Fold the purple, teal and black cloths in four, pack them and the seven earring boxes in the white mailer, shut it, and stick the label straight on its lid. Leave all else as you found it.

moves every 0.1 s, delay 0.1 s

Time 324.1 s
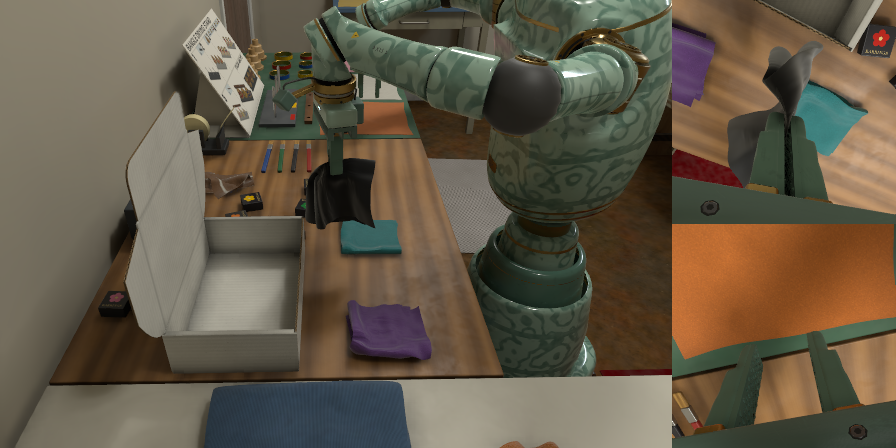C535 R525637606500600500600500499035e583574650 L500608445501600500478500597003e556558400

hold
hold
L501499500
L501499501
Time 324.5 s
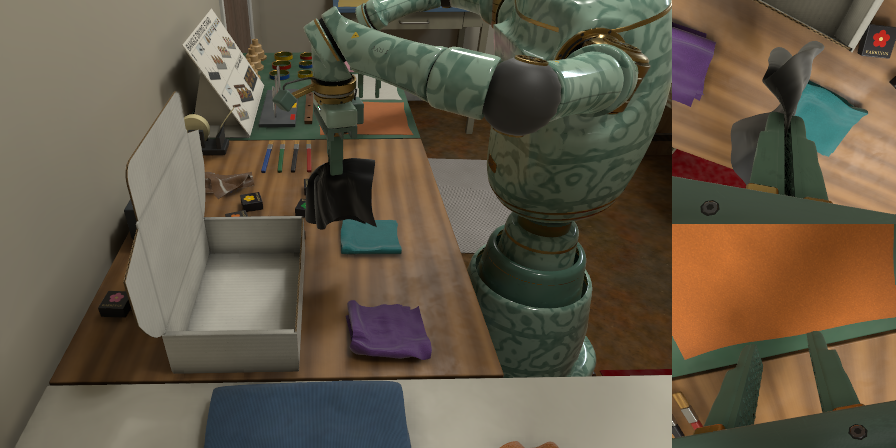C535 R525637606500600500600500499035e583574650 L500608445501600500478500597003e556558399

hold
hold
hold
hold
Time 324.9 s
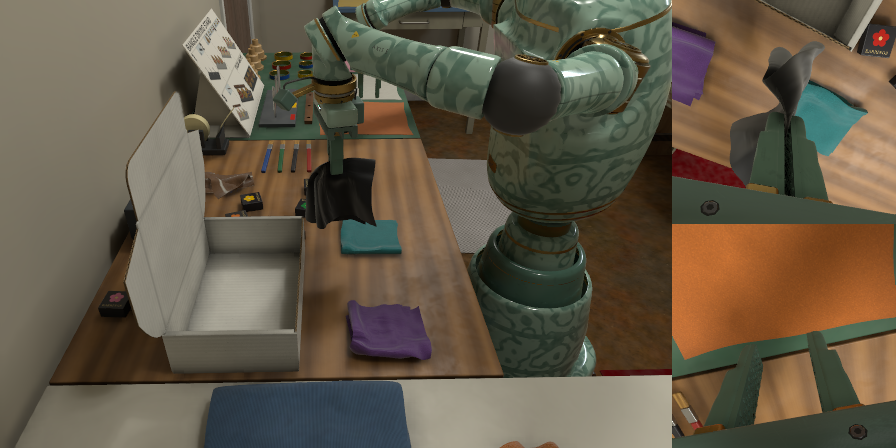C535 R525637606500600500600500499035e583574650 L500607445501600500478500597003e556558400

B502502496
B507508488
B513515479
B517520473
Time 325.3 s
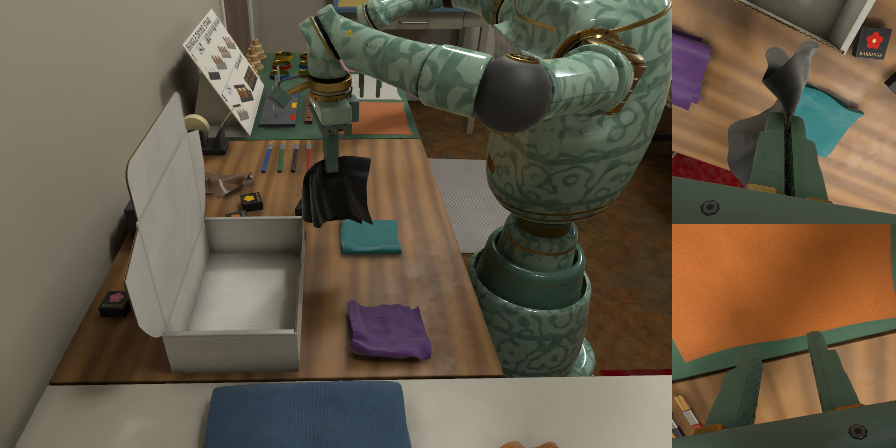C535 R526637607500600500600500497035e584574649 L497607447500600500480500598003e553558399

B520524468
B522526464
B523526463
B522525466
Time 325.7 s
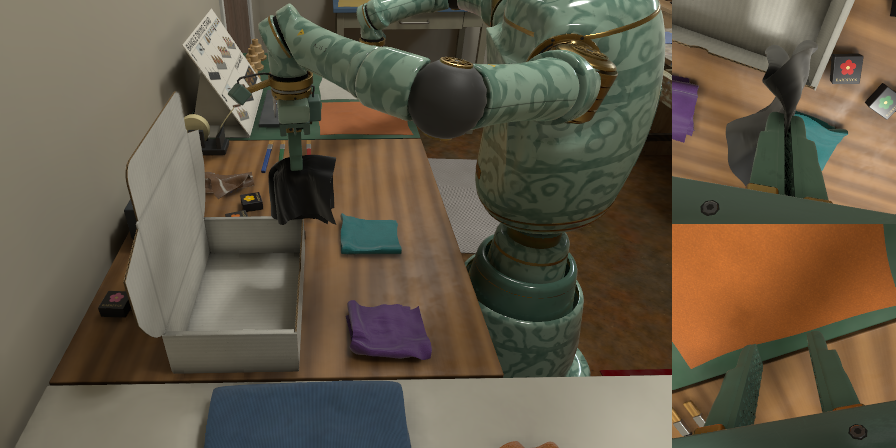C535 R526637606500600500599500487035e588574643 L481607450501600500490500600003e533558397

B519522470
B514518476
B509512484
L502498501500500501500 B505505492
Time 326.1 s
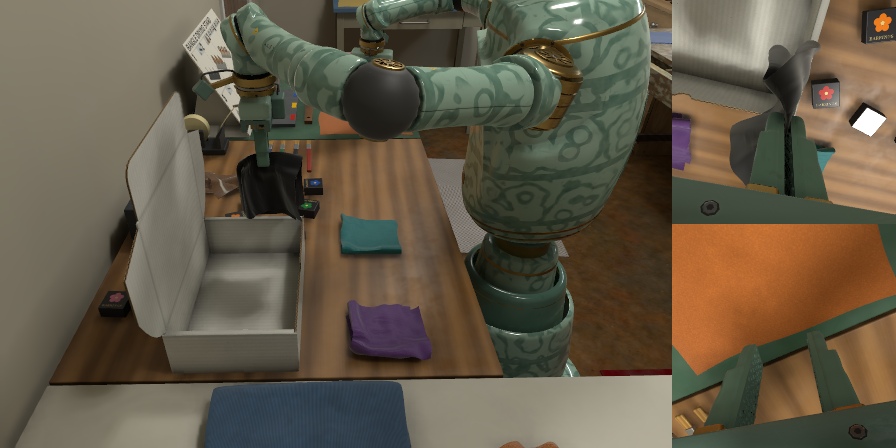C535 R526637606500600500598500478035e592574637 L468608453501600500499500600003e514558397

hold
hold
hold
hold
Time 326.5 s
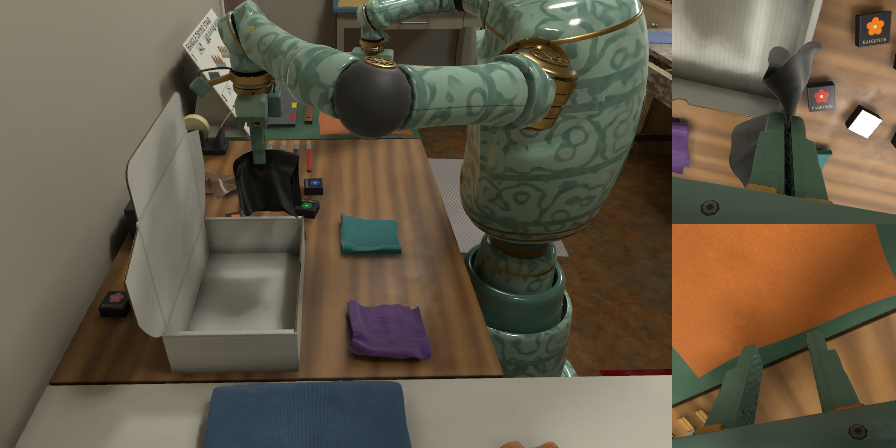C535 R527637606500600500597500478035e592574636 L467607455500600500499500600003e512558398

L500500499
hold
hold
hold
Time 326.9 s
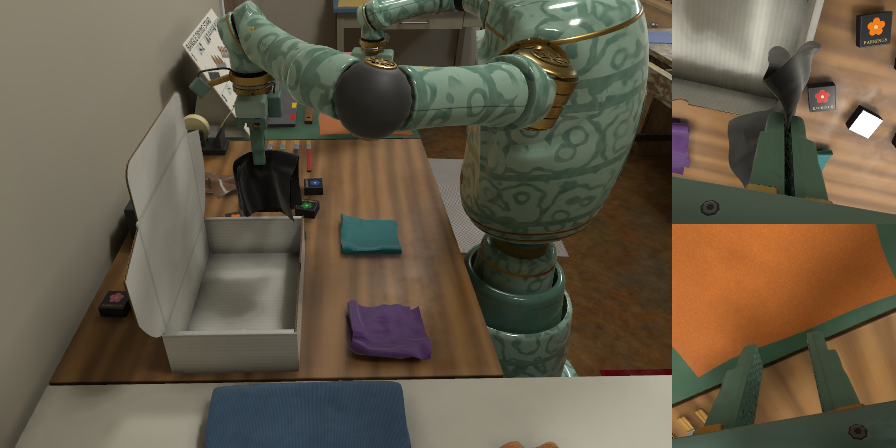C535 R527637606500600500597500478035e592574636 L467607454500600500499500600003e512558397

hold
hold
hold
hold
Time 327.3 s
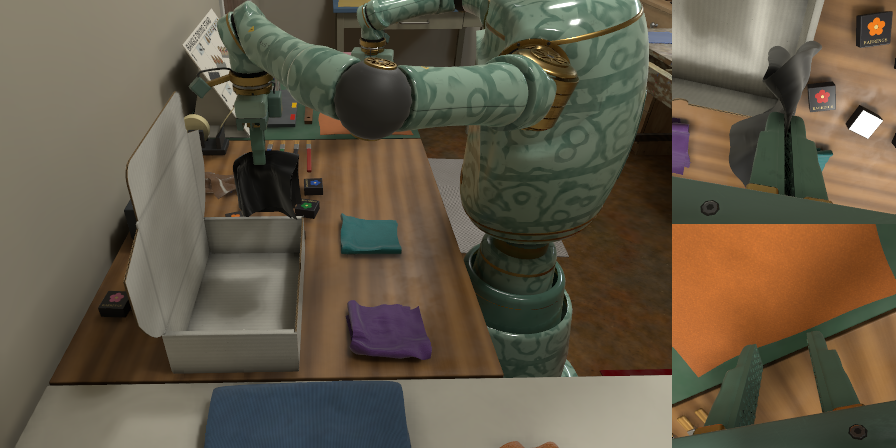C535 R527637606500600500597500478035e592574636 L467607454500600500499500600003e512558397

hold
hold
hold
hold
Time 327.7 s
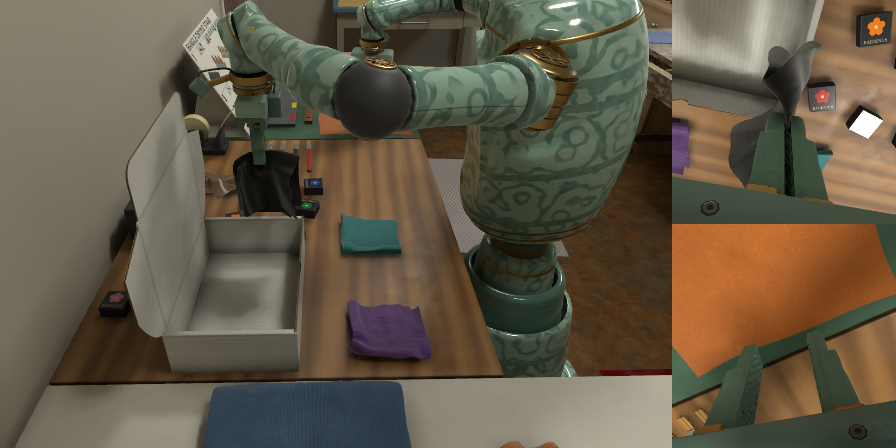C535 R527637606500600500597500478035e592574636 L467607454500600500499500600003e512558397

hold
hold
L496500496
L492501492
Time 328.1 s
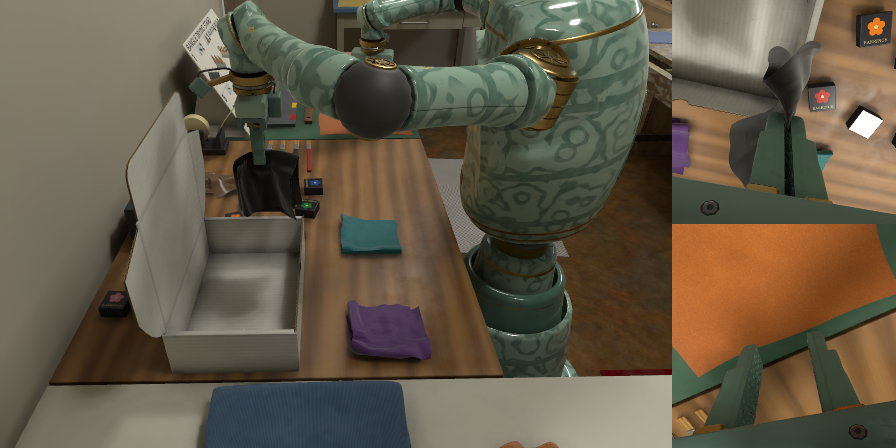C535 R527637606500600500597500478035e592574636 L467607454500600500499500600003e512558397

L491501490
L491501490
L491501491
L492502492
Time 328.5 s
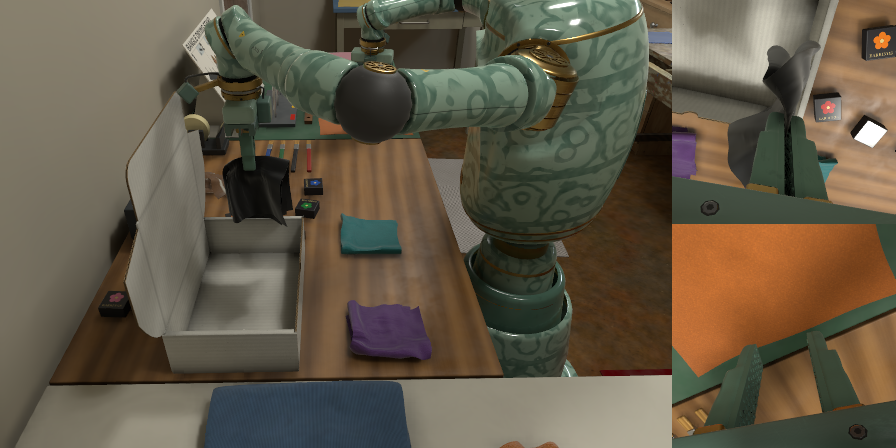C535 R527637606500600500597500478035e592574636 L463608450500600500499500600003e512559397

L495508495
L497514498
L498516500
L499516500
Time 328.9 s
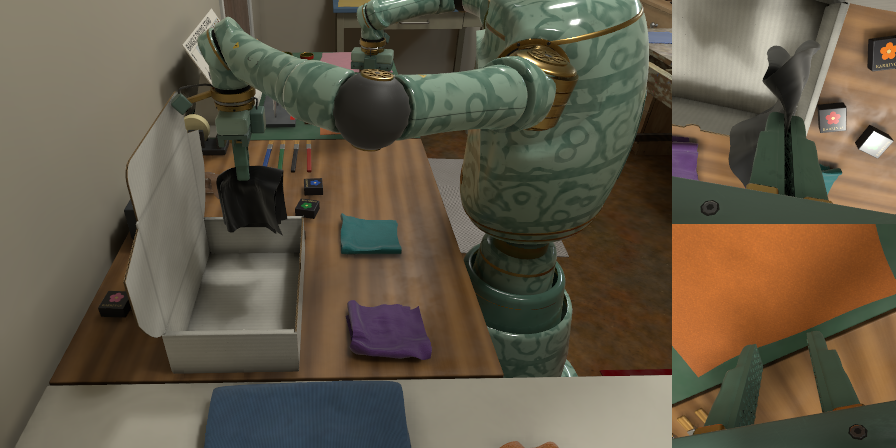C535 R527637606500600500597500478035e592574636 L460613448500600500499500600003e511561397

L499516500
L499516500
L499515501
L500514502
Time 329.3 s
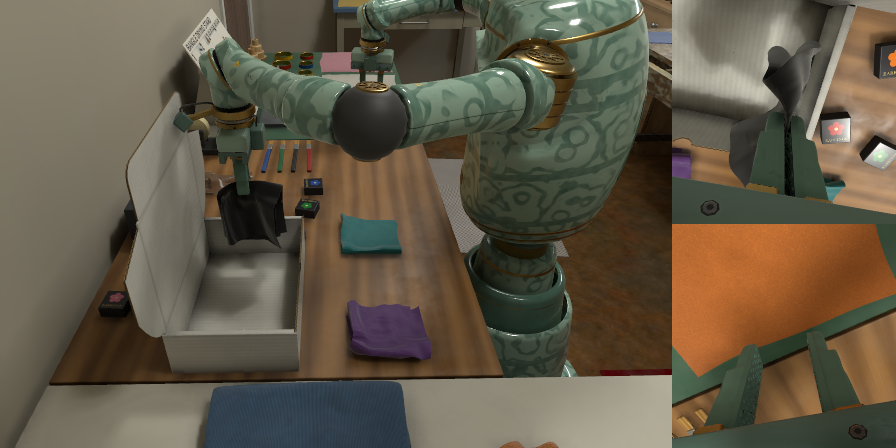C535 R527637606500600500597500478035e592574636 L460620448500600500499500600003e511565397

L500513503
L501514503
L501514503
L501513503
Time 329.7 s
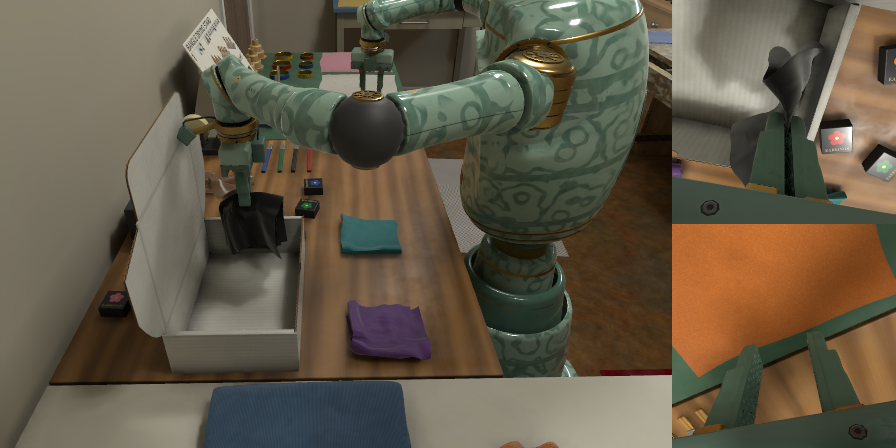C535 R527637606500600500597500478035e592574636 L459626449500600500499500600003e510568398

L500509504
L500505506
L501504507
L501504506
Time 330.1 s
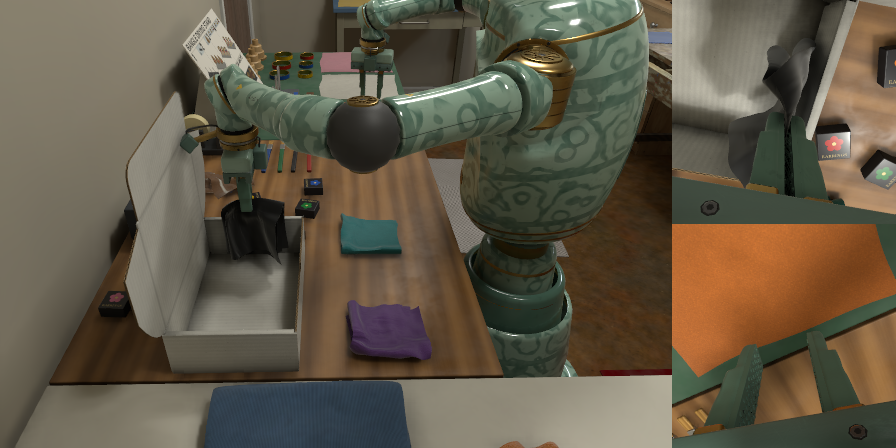C535 R527637606500600500597500478035e592574636 L459630452500600500499500600003e509570399

L500502504
hold
L501499500
hold
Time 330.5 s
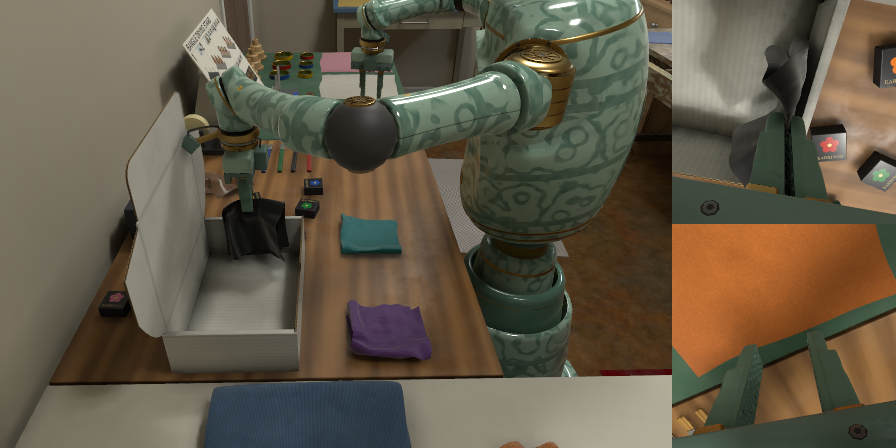C535 R527637606500600500597500478035e592574636 L459631453500600500499500600003e508570400

hold
hold
hold
hold
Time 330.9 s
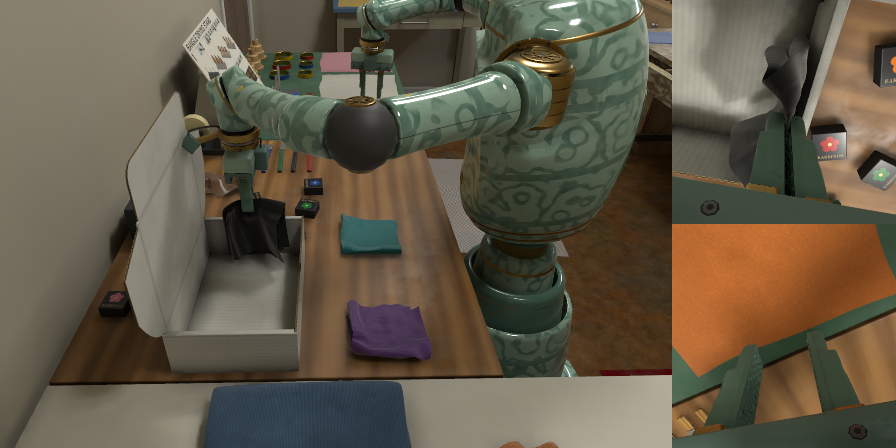C535 R527637606500600500597500478035e592574636 L460631453500600500499500600003e509570400

hold
hold
hold
hold
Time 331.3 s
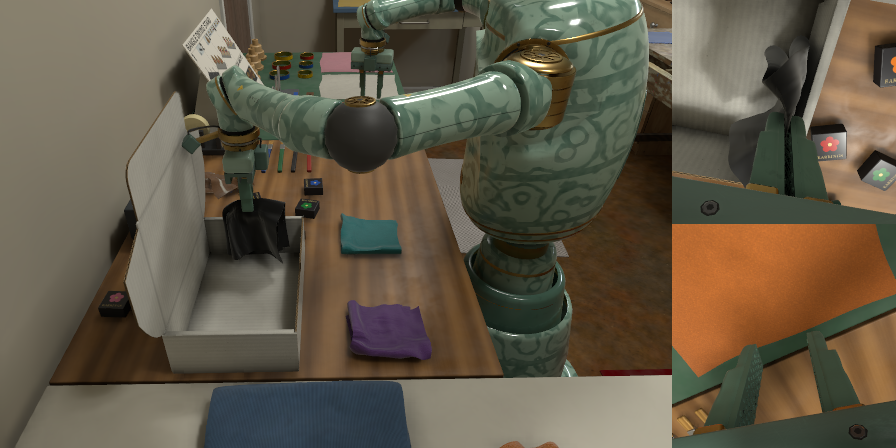C535 R527637606500600500597500478035e592574636 L460631453500600500499500600003e509570400

L500502497501500500500
L500504494503500500500
L501505493504500500500
L501506492504500500500
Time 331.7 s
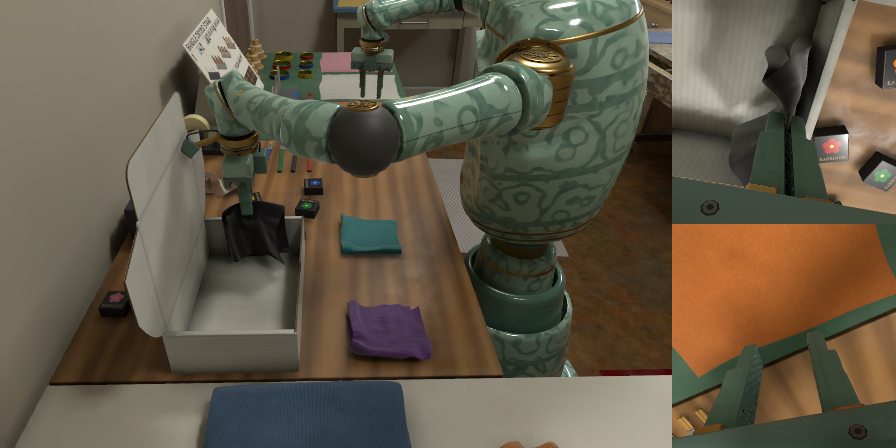C535 R527637606500600500597500478035e592574636 L459632452500600503499497600003e509571399

L501508490505500500500
L501511489506500500500
L500512488506500501500
L500513487506500501500
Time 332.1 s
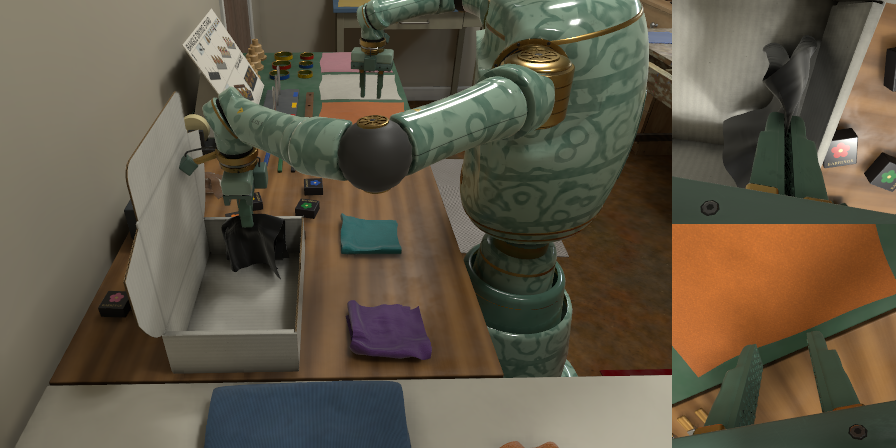C535 R527637606500600500597500478035e592574636 L460637447500599511499489599003e513574394

L501513486507500500500
L501514485507500500500
L501515485507500500500
L501515485508500500500
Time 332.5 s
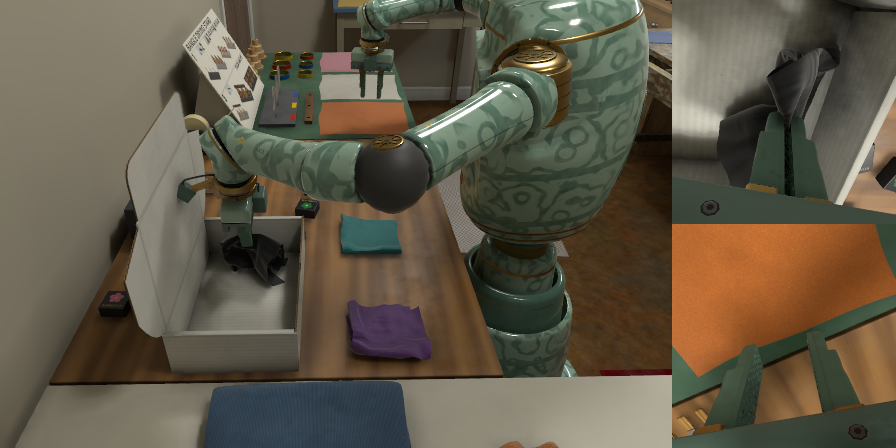C535 R527637606500600500597500478035e592574636 L460643441500598521499479598003e517578389

L501515485508500500500
L501516485508500501500
L501516485507500501500
L501514485507500500500
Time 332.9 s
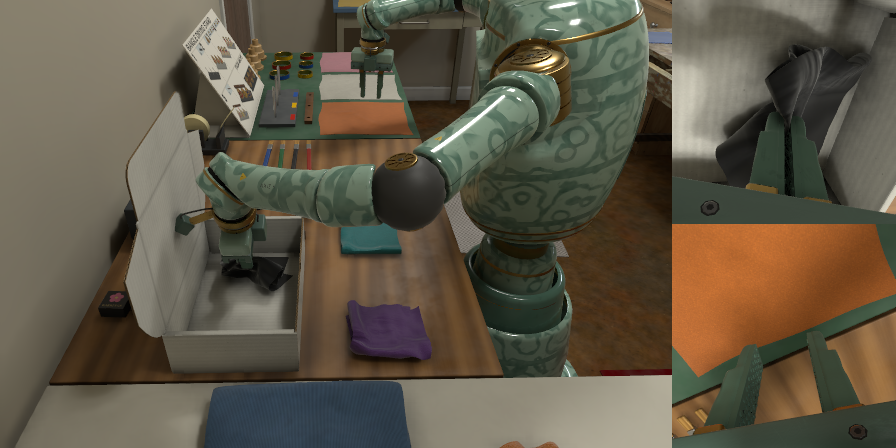C535 R527637606500600500597500478035e592574636 L460650435500595533500467595003e522582384

L501512486506500500500
L500509487505500500500
L500507487504500500500
L501506488504500500500
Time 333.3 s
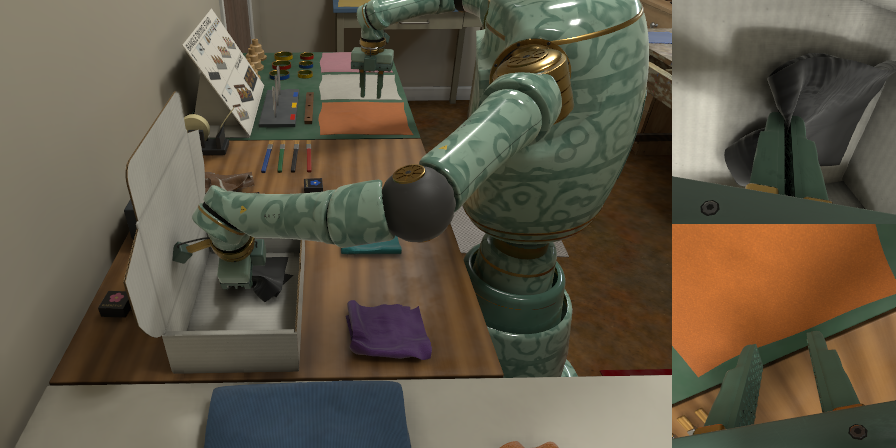C535 R527637606500600500597500478035e592574636 L460655428500591541500459591003e525585382

L501503492
hold
hold
L500500501
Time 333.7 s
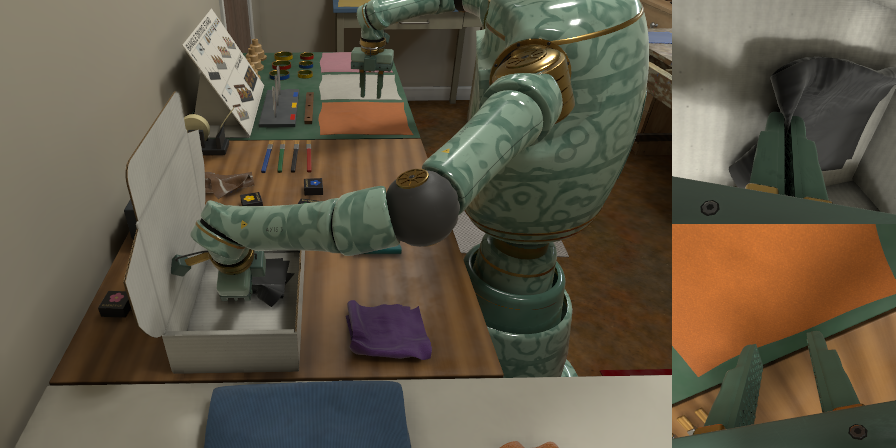C535 R527637606500600500597500478035e592574636 L460657426500590543500457590003e526586382

L500499501
L500493505498500500500
L500486510495500500500
L500483512493500500500
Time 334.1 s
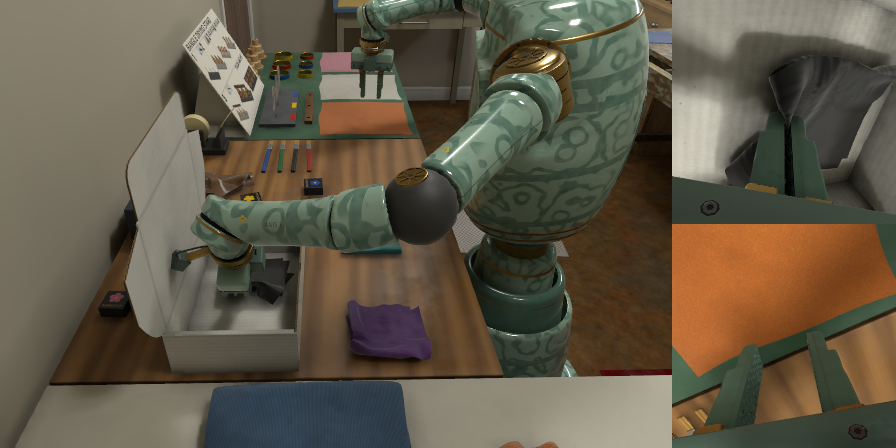C535 R527637606500600500597500478035e592574636 L460655427500591541500459591003e526585382

L500483512493500500500
L499484511494500500500
L499483511494500500500
L500483512493500500500
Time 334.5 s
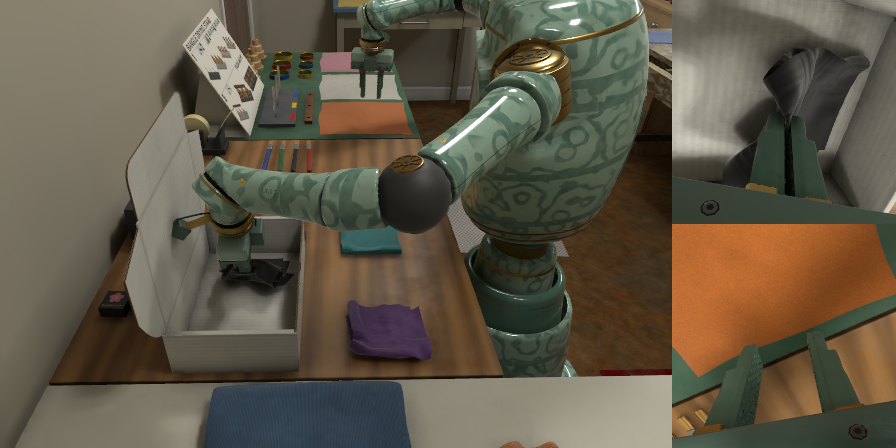C535 R527637606500600500597500478035e592574636 L459648432500595532499468595003e524582383

L501483513492500500500
L501483514492500500500
L500482513492500500500
L500482513492500499500e489487511
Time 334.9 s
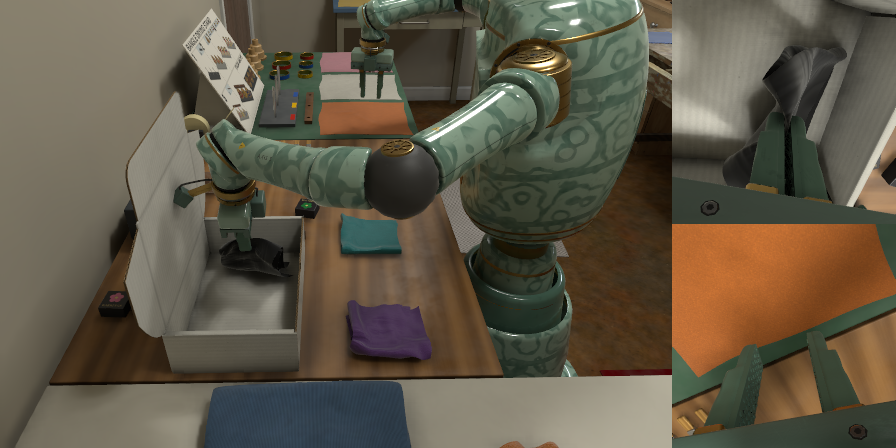C535 R527637606500600500597500478035e592574636 L459640438499598520499480598003e520579386

L501483513493500499500
L500484511494500500500
L500486509494501500500
L500486508495500500500
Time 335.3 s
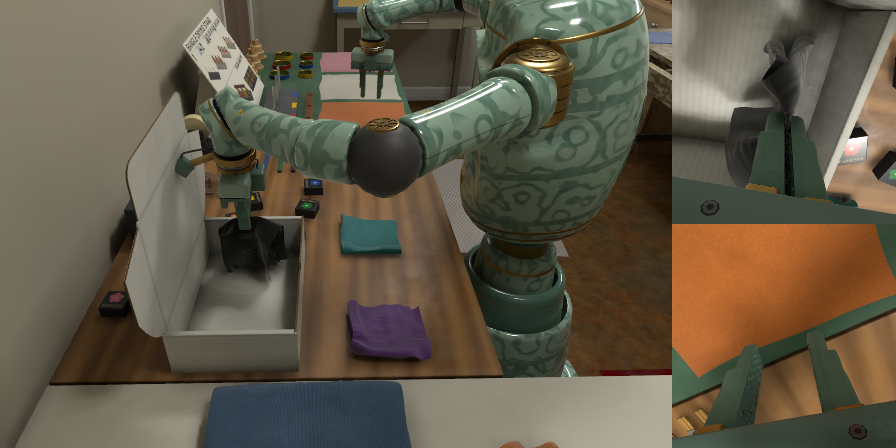C535 R527637606500600500597500478035e592574636 L459633443500600510499490600003e515574391

L501486508495500500500
L501486507495500500500
L500487507495500500500
L500493504
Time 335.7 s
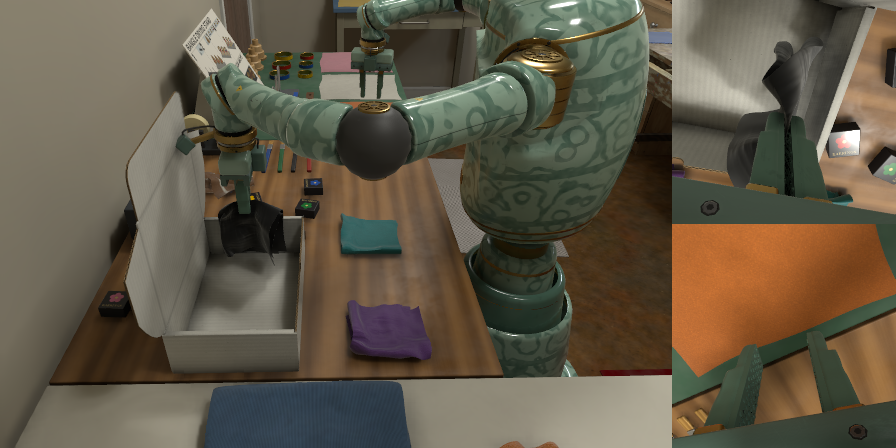C535 R527637606500600500597500478035e592574636 L460627447500600502499498600003e512570395

hold
hold
hold
hold
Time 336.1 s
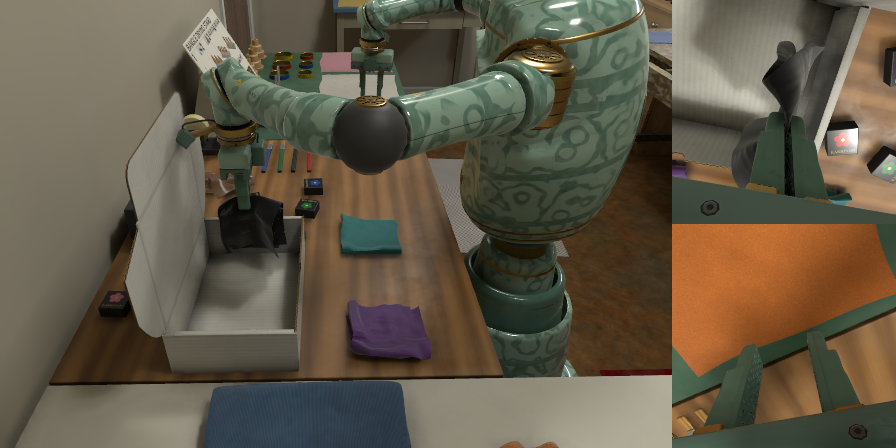C535 R527637606500600500597500478035e592574636 L459626447500600500499500600003e511569396

hold
hold
hold
hold
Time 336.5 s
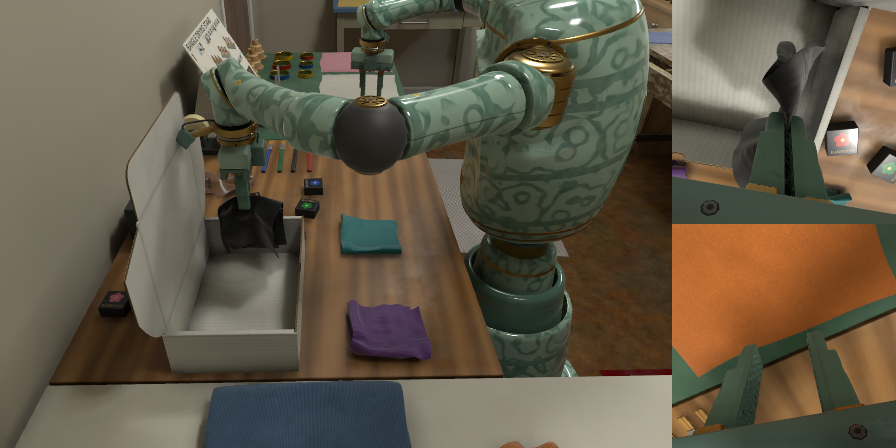C535 R527637606500600500597500478035e592574636 L459626447500600500499500600003e511569396

hold
hold
hold
hold
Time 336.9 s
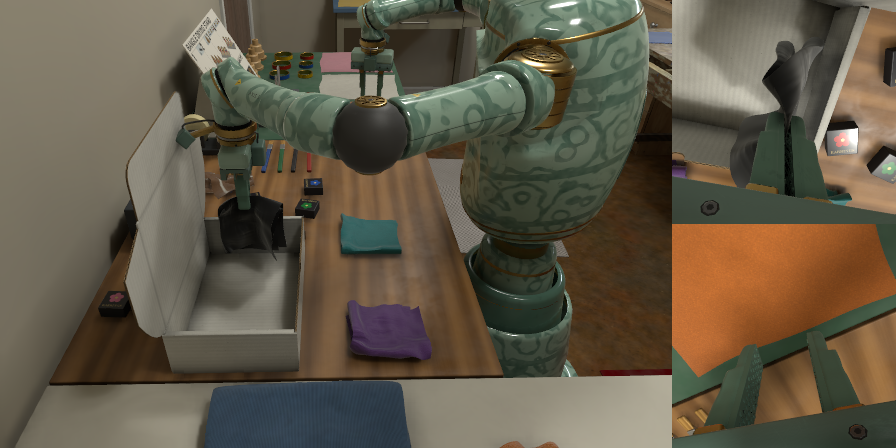C535 R527637606500600500597500478035e592574636 L459626447500600500499500600003e511569396

hold
hold
hold
hold
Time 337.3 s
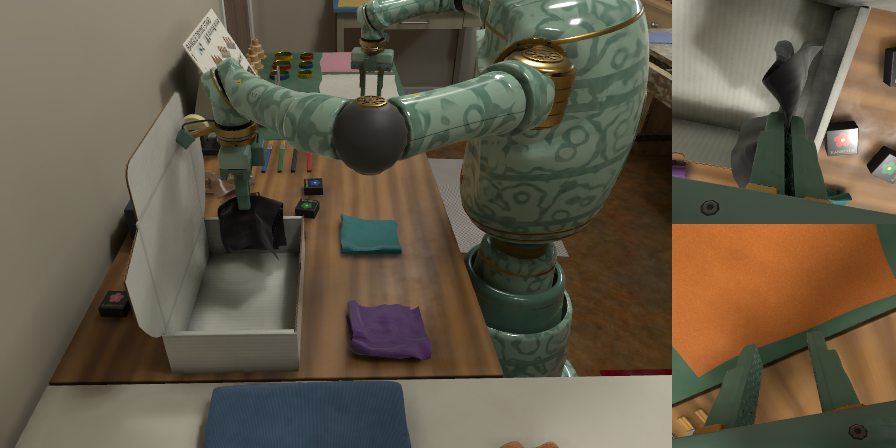C535 R527637606500600500597500478035e592574636 L459626447500600500499500600003e511569396

hold
hold
L500502502500495500500
L500504506500491500500
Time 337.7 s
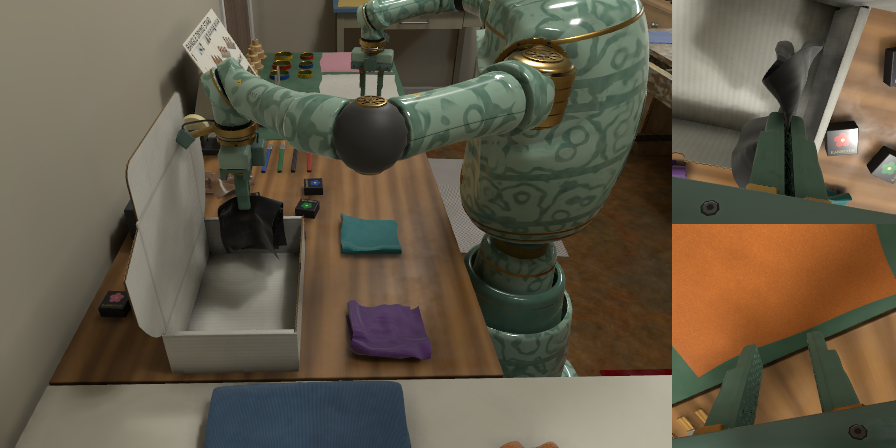C535 R527637606500600500597500478035e592574636 L459626447500600500498500600003e511569396

L500504507500489500500
L500504507500489500500
L500504508500489500500
L500505507500490500500
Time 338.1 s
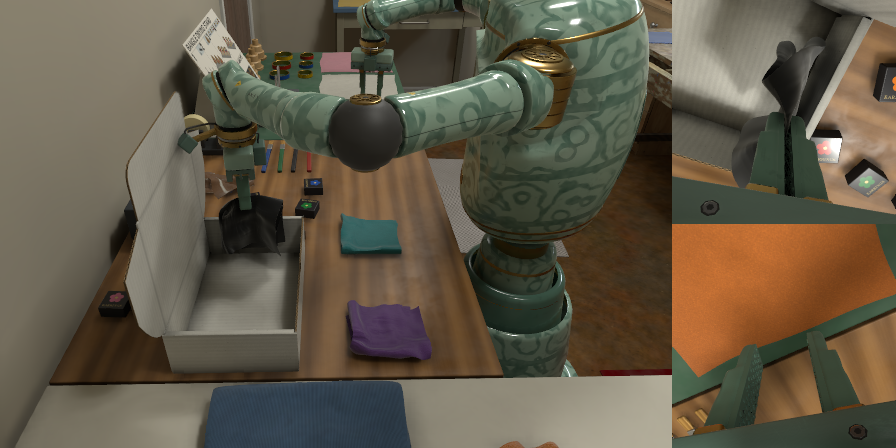C535 R527637606500600500597500478035e592574636 L459628450500600500484500599003e510569398

L500507504501494500500
L500509502
L500510501502500500500
L500509499502501501500
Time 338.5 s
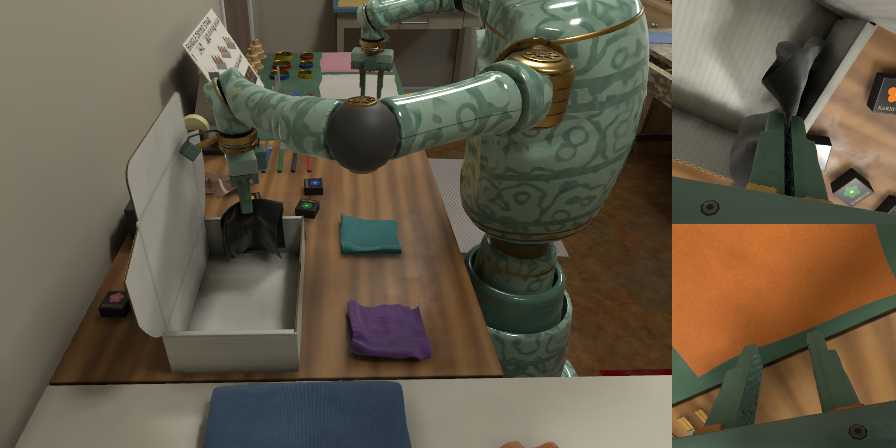C535 R527637606500600500597500478035e592574636 L459632452500600501474499597003e509570400

L501506494503504501500
L501503489503507501500
L501502487503508500500
L501502487503508500500
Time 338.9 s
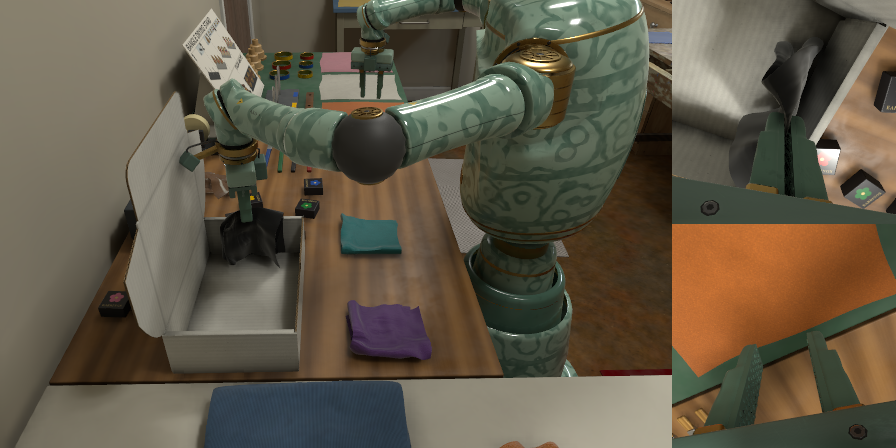C535 R527637606500600500597500478035e592574636 L459635449499600506482494598003e511573397

L500505486504508501500
L500508486505508501500
L500509485505508501500
L501510485505507501500
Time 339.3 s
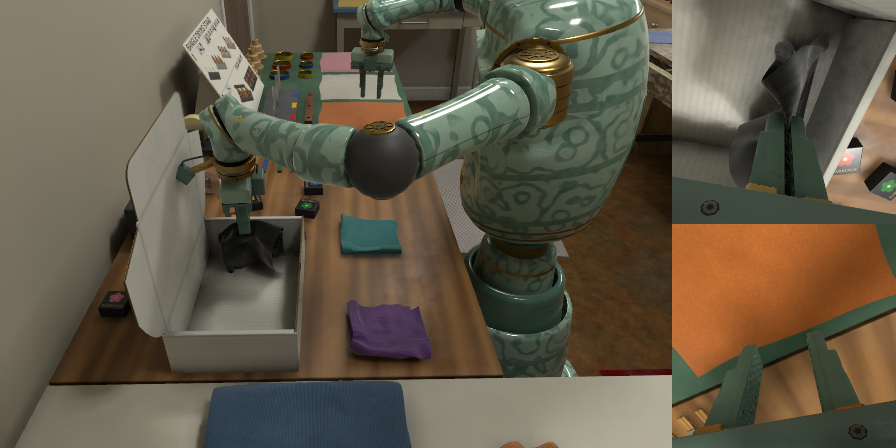C535 R527637606500600500597500478035e592574636 L459637443500599512494488599003e515575392

L501511486506504501500
L501513486507501500500
L500514485507500500500
L500513487506500500500
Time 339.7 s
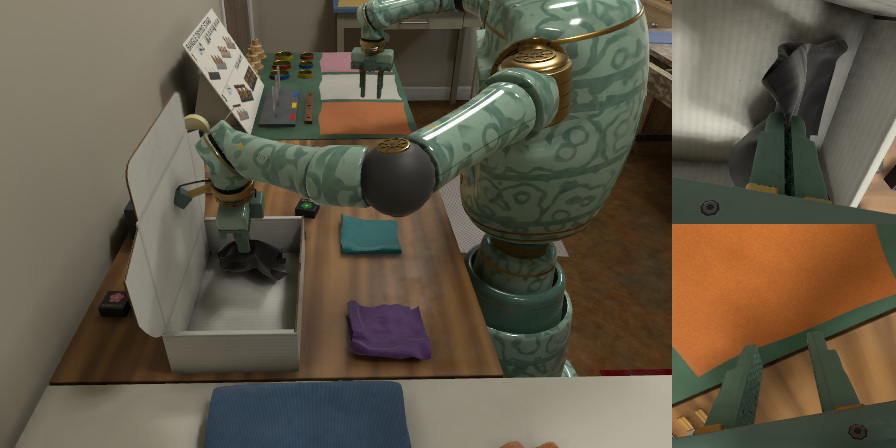C535 R527637606500600500597500478035e592574636 L459643437500598522499478598003e519579387

L500508492
hold
L501499500
hold
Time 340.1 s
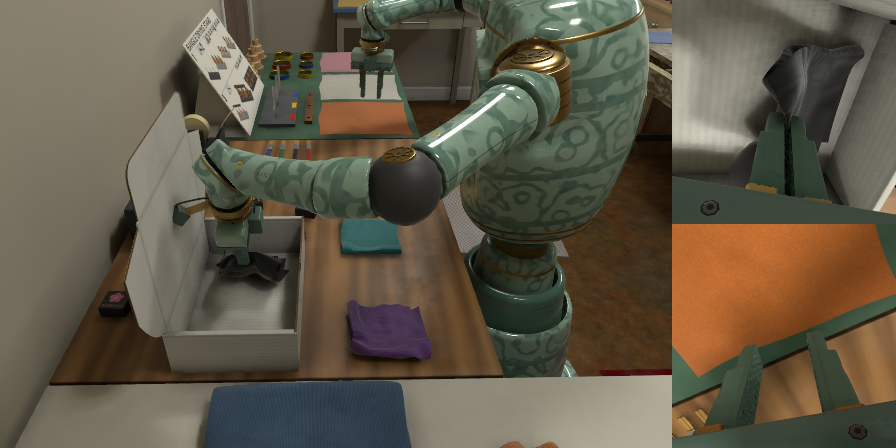C535 R527637606500600500597500478035e592574636 L459646434500597525499475597003e521580385

hold
hold
L500500494501502501500
L500500489502503501500
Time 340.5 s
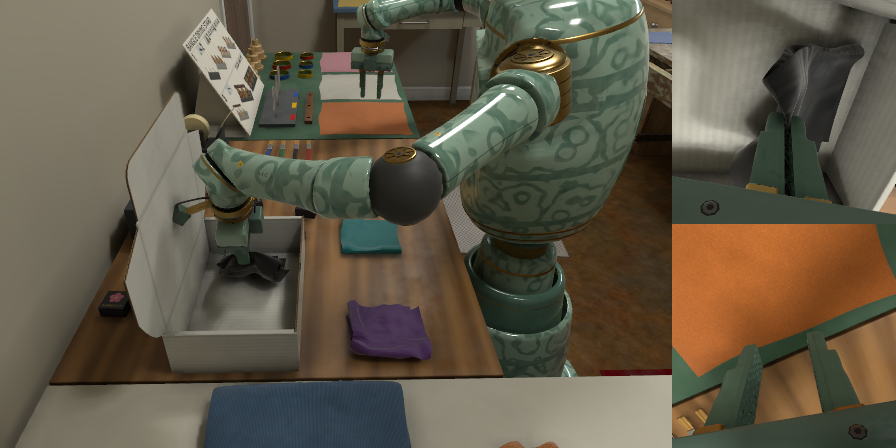C535 R527637606500600500597500478035e592574636 L459646434500597525500475597003e521580385

L501501486502503501500
L501501487502503501500
L500501487502503501500
L500500487502503501500
